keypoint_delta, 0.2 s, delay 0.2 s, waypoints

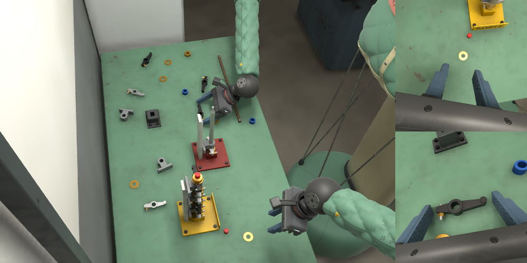R 16 1206 941, -78 62 -7, -9 0 100, 98. L 209 1041 430, -42 90 7, 15 0 99, 40. Base. Camera 1981, 0 82 58, 100 0 0

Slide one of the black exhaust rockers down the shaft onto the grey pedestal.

R500485500500500500500500500 L500500500 B500500500
